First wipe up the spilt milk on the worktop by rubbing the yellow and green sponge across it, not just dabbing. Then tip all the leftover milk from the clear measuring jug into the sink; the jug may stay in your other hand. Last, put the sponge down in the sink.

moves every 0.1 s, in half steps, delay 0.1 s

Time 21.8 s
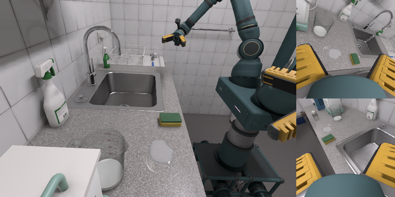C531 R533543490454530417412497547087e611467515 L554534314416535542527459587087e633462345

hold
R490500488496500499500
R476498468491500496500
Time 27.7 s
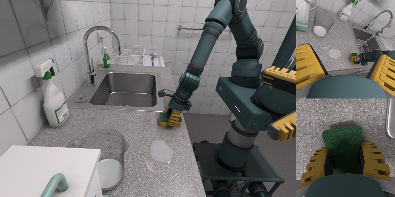C531 R526607392471596498493500600048e576493430 L554534314416535542527459587087e633462345

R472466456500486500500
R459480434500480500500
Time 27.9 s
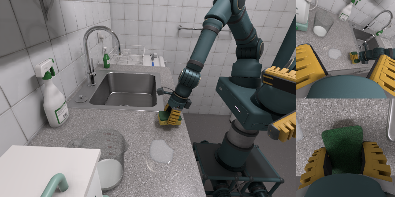C531 R524603389471596496488500599054e575492432 L554534314416535542527459587087e633462345

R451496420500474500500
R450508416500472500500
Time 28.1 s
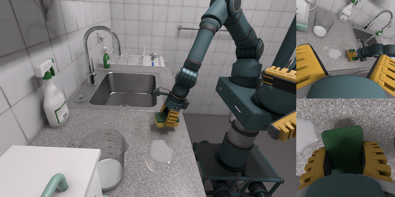C531 R520601382472596494480500598055e572494433 L554534314416535542527459587087e633462345

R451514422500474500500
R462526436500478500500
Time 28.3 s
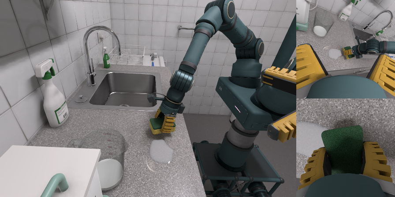C531 R514602373473596492471500596055e568501432 L554534314416535542527459587087e633462345

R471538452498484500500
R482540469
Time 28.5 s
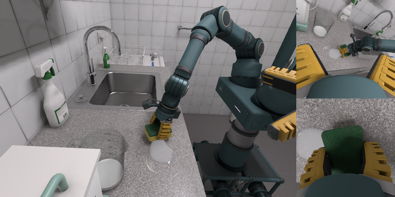C531 R511604368473596491466500594056e565509430 L554534314416535542527459587087e633462345

R489532482498496502500
R497518492500498502500
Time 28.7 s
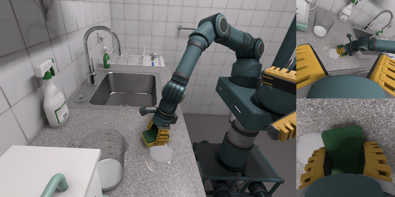C531 R509609364474596489462500593050e563516428 L554534314416535542527459587087e633462345

R500510498
hold
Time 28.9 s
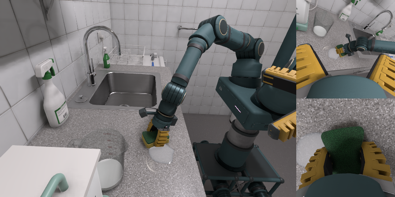C531 R509609364473596489461500592048e563517427 L554533314416535542527460587087e633462345

R500506500500500500496
R500506498e504502491
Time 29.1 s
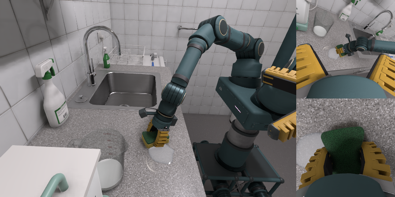C531 R509610364473596489461500592047e563517427 L554534314416535542527459587087e633462345

R497506482
R495506462
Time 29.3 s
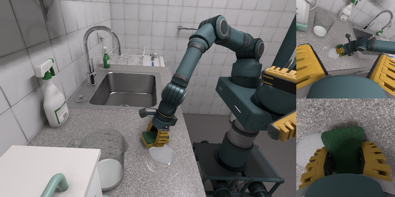C531 R508610363473596489461500592047e563517426 L554534314416535542527459587087e633462345

R503506438
R518506421
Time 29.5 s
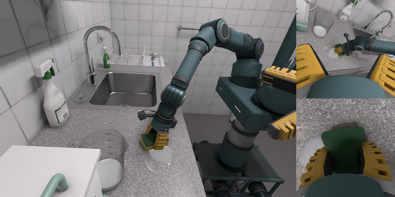C531 R508610359473596489461500592047e564520424 L554534314416535542527459587087e633462345

R535506412
R544506419
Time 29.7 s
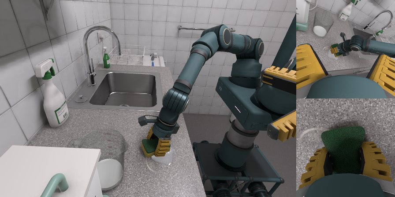C531 R510610351473596489461500592047e566525420 L554534314416535542527459587087e633462345

R546506439
R542506466
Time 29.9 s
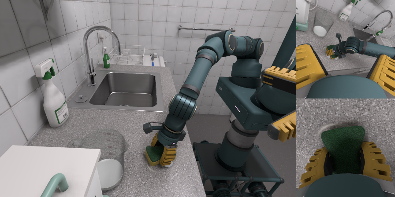C531 R514610343473596489461500592047e569529414 L554534314416535542527459587087e633462345

R532504498
R520504531
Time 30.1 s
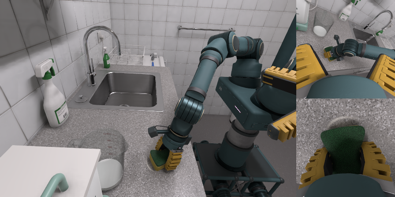C531 R518610340473596489461500592047e571529412 L554534314416535542527459587087e633462345

R503506560e486446535
R485506582e480448544
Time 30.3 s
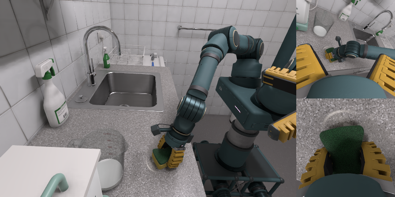C531 R519609344473595488461500592047e571525413 L554534314416535542527459587087e633462345

R468506589e475460549
R460506583
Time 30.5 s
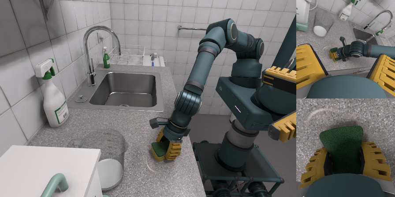C531 R517610352473595488461500592047e569519418 L554534314416535542527459587087e633462345

R457506563
R460506536
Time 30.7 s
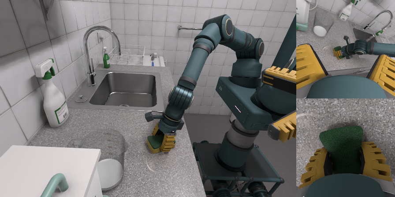C531 R513610360473596488461500592047e566516423 L554534314416535542527459587087e633461345

R470506503
R483506473
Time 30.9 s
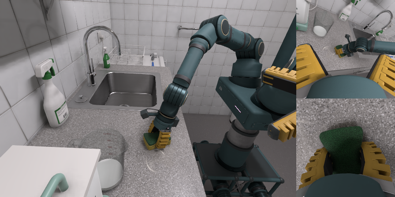C531 R509610362473596488461500592047e564517426 L554534314416535542527459587087e633461345

R501506441
R518506421
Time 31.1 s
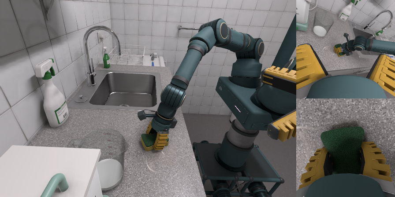C531 R508610359473596489461500592047e564520424 L554534314416535542527460587087e633461345

R533506415
R542506421
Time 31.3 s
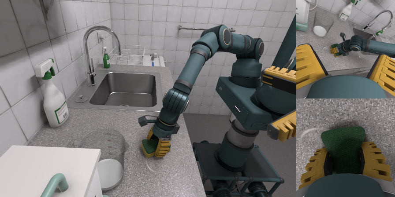C531 R509610353473596489461500592047e566525420 L554534314416535542527459587087e633461345

R546506441
R544504465
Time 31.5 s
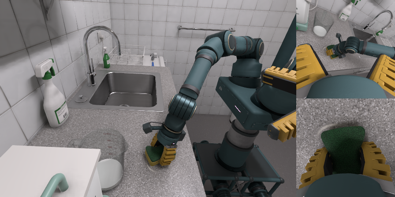C531 R514610343473596489461500592047e569529414 L554534314416535542527459587087e633461345

R532504498
R520506531e499456514
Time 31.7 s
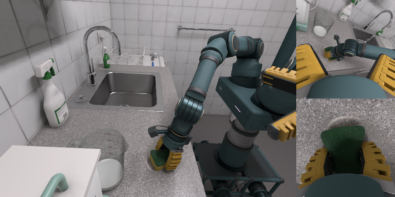C531 R518610340473596489461500592047e571529412 L554534314416535542527459587087e633461345

R501506561e488448533
R484504580e478450547
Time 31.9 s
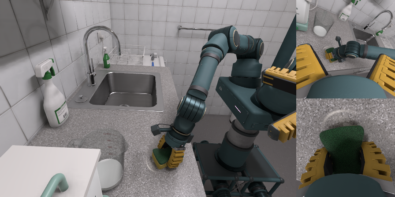C531 R519610344473595488461500592047e571525413 L554534314416535542527459587087e633462345

R468506589e471462552
R459506585e471476550
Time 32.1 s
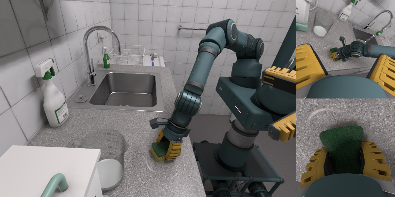C531 R517609352473595488461500592047e569520417 L554534314416535542527459587087e633462345

R459506563e475494539
R459504544e479504530
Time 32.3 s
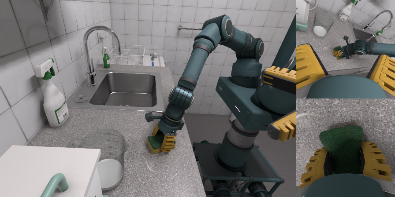C531 R513610360473596488461500592047e566516423 L554534314416535542527459587087e633461345

R475492539e487488527
R487478551e494464534
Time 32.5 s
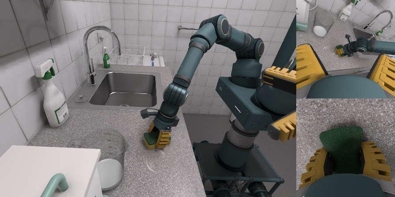C531 R510609363473596488461500592047e564517426 L554534314416535542527459587087e633462345

R496462566500504500500
R500454577500508500500
